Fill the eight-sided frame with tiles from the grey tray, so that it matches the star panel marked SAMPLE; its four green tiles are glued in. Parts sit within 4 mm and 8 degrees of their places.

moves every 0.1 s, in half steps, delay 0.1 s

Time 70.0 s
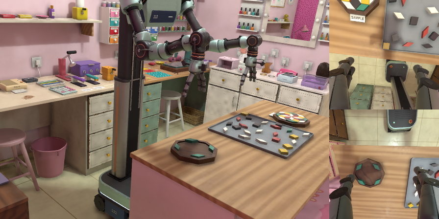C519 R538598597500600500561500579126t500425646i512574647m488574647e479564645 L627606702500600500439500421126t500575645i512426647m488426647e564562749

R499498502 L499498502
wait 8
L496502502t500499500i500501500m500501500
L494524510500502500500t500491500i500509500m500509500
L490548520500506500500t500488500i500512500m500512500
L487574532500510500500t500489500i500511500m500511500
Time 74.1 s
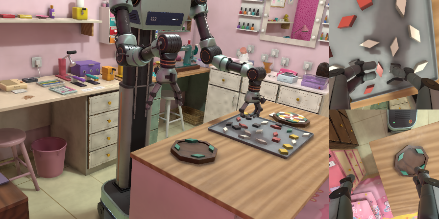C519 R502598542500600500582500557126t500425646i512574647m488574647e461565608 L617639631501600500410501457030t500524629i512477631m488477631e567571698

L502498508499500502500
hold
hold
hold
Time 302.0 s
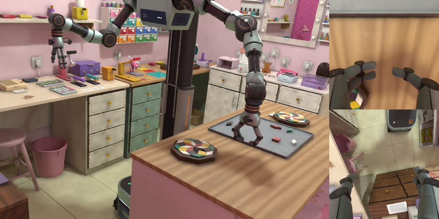C519 R356599686501600500564500423126t500425646i512574647m488574647e416564735 L599642564500600500573500432030t500524629i512477631m488477631e592526617

B476520561
B474522567
L505500503 B474522567
B476520564
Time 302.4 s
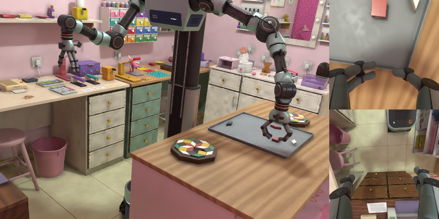C519 R380598660500600500577500436126t500425646i512574647m488574647e427564720 L640643583500600500584500446030t500524629i512477631m488477631e619526632

B480516553
B486512539
B492506521
hold
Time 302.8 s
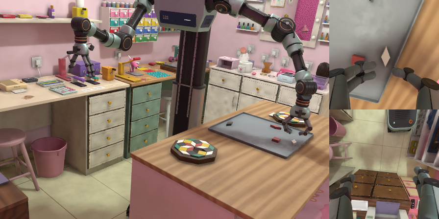C519 R399597643500600500585500447126t500425646i512574647m488574647e439564707 L668643603499600500591500458030t500524629i512477631m488477631e643525651

hold
hold
hold
hold
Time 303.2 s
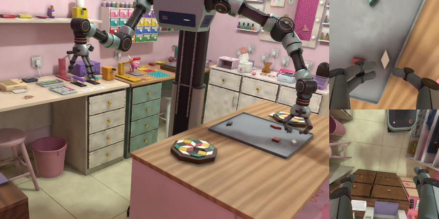C519 R398598642500600500585500447126t500425646i512574647m488574647e440564706 L667642603500600500591500458030t500524629i512477631m488477631e645525653

hold
hold
hold
hold
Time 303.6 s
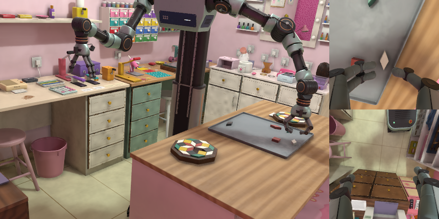C519 R400598642500600500585500447126t500425646i512574647m488574647e440564706 L668643604500600500591500458030t500524629i512477631m488477631e645526653

hold
L502526501
L503552499
L498560503
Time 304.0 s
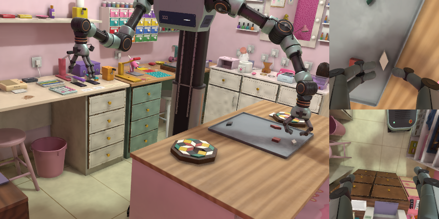C519 R399598642500600500585500447126t500425646i512574647m488574647e440564706 L668647603500600500591500458030t500524629i512477631m488477631e644529653

L498544503
L496524502
hold
hold
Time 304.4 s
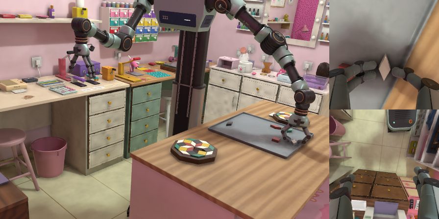C519 R399598642500600500585500447126t500425646i512574647m488574647e440564706 L668655603499600500591500458030t500524629i512477631m488477631e636542653

hold
L501498503
L501498503
Lt500495500i500505500m500506499
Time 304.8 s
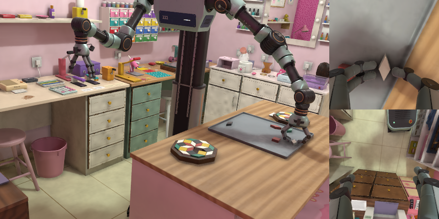C519 R399598642500600500585500447126t500425646i512574647m488574647e440564706 L668655603500600500591500458030t500524629i512477631m488477631e636543653

hold
Li500505500
Lt500498500i500505500m500505500
Lt500498500i500505500m500505500
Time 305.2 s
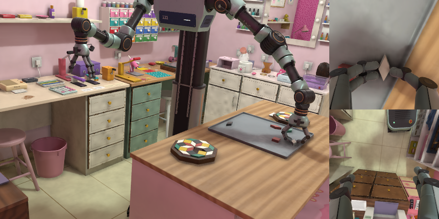C519 R399598642500600500585500447126t500425646i512574647m488574647e440564706 L668655603500600500591500458020t500519629i512482631m488482630e636543653

Lt500497500i500505500m500505500
Lt500497500i500505500m500505500
Lt500499499i500502499m500501499
Lt500496497i500504497m500503498
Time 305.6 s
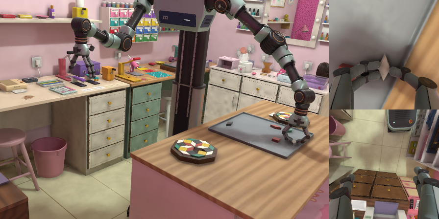C519 R399598642500600500585500447126t500425646i512574647m488574647e440564706 L668654603500600500591500458016t500519630i512485632m488486631e636542653

Lt500493496i500506496m500505497
Lt500492496m500506497
Lt500491496i500508497m500507497
hold
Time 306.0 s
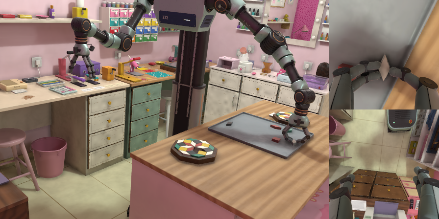C519 R399598642500600500585500447126t500425646i512574647m488574647e440564706 L668655603500600500591500458016t500519630i512485631m488486631e636542653

L499496502
L501480503i500508496
L502456501
L489444495500494500500
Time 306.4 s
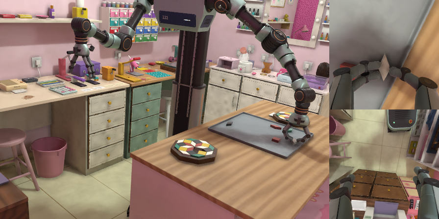C519 R399598642500600500585500447126t500425646i512574647m488574647e440564706 L668652603500600500591500458016t500518630i512485632m488486631e637541654

L462446486500482500500
L442460476500472500500
L434482470500466500500
L433494468499464502500
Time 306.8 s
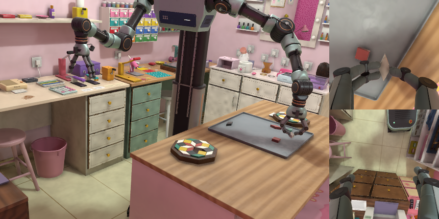C519 R399598642500600500585500447126t500425646i512574647m488574647e440564706 L660643599501600500596499472016t500518630i512485631m488486631e644526652

L431498467499462502500
L433496468499464502500
L432496469500464500500
L434496470500464500500
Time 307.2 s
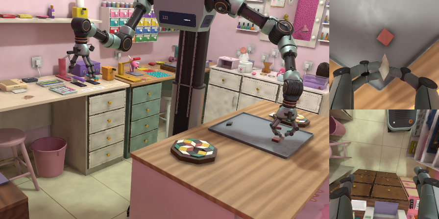C519 R399598642500600500585500447126t500425646i512574647m488574647e440564706 L645643591500600500600500499016t500518630i512485631m488486631e642529650

L433498468500462500500
L430498466500462500500
L431498467500464500500
L440496472500468500500
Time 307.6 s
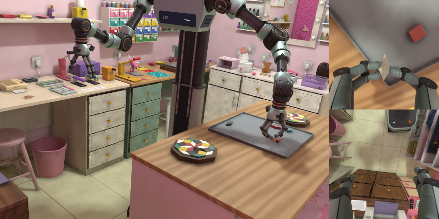C519 R399598642500600500585500447126t500425646i512574647m488574647e440564706 L631643584500600500597500526016t500518630i512485631m488486631e638537649

L447496476499472502500
L465498485499480502500
L483498494
hold
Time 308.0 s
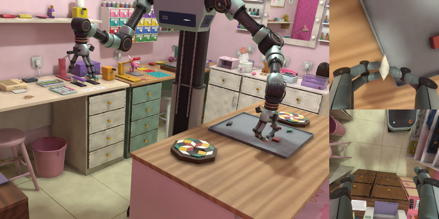C519 R399598642500600500585500447126t500425646i512574647m488574647e440564706 L622643579499600500590500543016t500518630i512485631m488486631e632544647

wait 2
B500500499
B503497491
B509492476
B515485458
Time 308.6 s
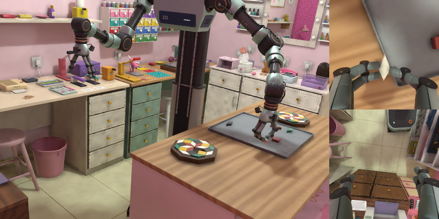C519 R398598643500600500585500447126t500425646i512574647m488574647e440564707 L620643578499600500591501542016t500518630i512485631m488486631e631545646

L492494502499500497500 B520480444
B523477435
B525476433
B523478437
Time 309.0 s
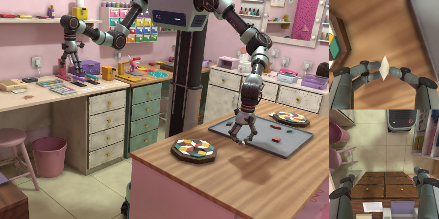C519 R377598662500600500575500434126t500425646i512574647m488574647e427564719 L586643564500600500596500527016t500518630i512485631m488486631e608544630

L507498504 B520480443
B515484454
B510490470
B504496488
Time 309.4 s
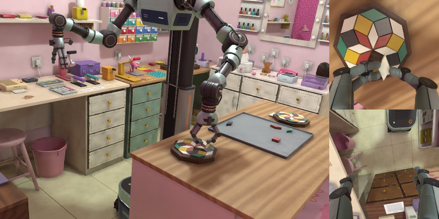C519 R356598687500600500564500423126t500425646i512574647m488574647e417564734 L547643554500600500599500511016t500518630i512485631m488486631e579544616

hold
hold
hold
hold
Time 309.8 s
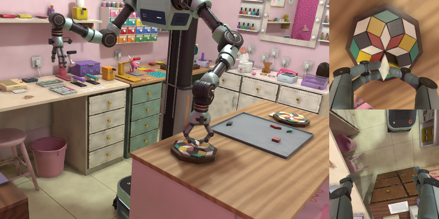C519 R355598690500600500562500421126t500425646i512574647m488574647e415564736 L542643554500600500600500509016t500518630i512485631m488486631e576544615

hold
hold
hold
hold
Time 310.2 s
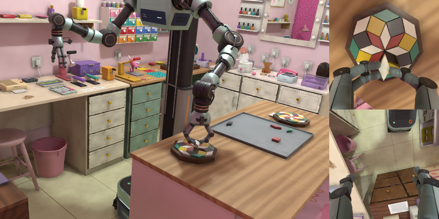C519 R355598690500600500562500421126t500425646i512574647m488574647e415564735 L542643554500600500600500509016t500518630i512485631m488486631e576544615

L502500501
L500512500
L497524501500502500500
L498518503
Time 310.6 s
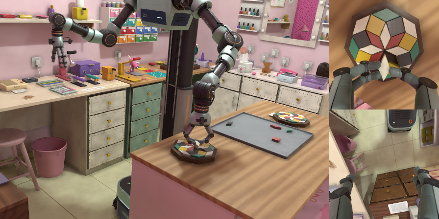C519 R355598690500600500562500421126t500425646i512574647m488574647e415564735 L542644553500600500600500509016t500518630i512485631m488486631e574546615

L499506502
hold
hold
hold
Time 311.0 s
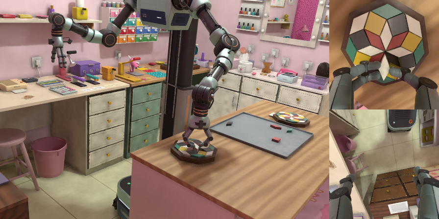C519 R355598690500600500562500421126t500425646i512574647m488574647e415564735 L542647553500600500600500508016t500518630i512485631m488486631e572548616

L501496503
L500498504
L500500507
L501506506
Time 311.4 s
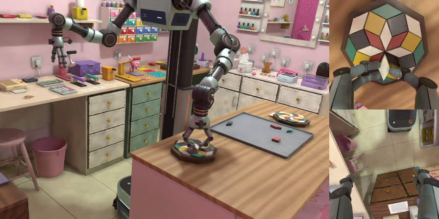C519 R355598690500600500562500421126t500425646i512574647m488574647e415564735 L542647554500600500600500508016t500518630i512485631m488486631e572548616

L502514504
L501516503
L499508502
L500500500
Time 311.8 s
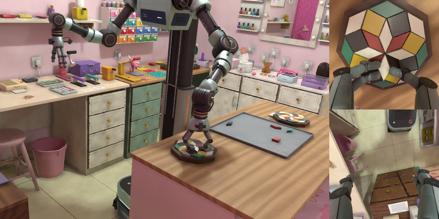C519 R355598690500600500562500421126t500425646i512574647m488574647e415564735 L542650554500600500600500508016t500518630i512485631m488486631e571551617

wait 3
L501498503t500495497i500504498m500503498
L501500503t500499500i500501500m500501500
Lt500502500i500498500m500498500
L501494503t500503500i500497500m500497500
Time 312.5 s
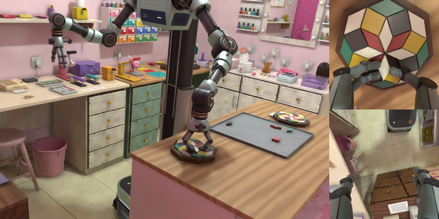C519 R355598690500600500562500421126t500425646i512574647m488574647e415564735 L542650554500600500600500508016t500519630i512485632m488486631e570551617

L503472502500498500500t500505500i500495500m500495500
L513454506500496500500t500505500i500492500m500492500
L543458518500484500500t500503499i500494499
L575474528500472500500
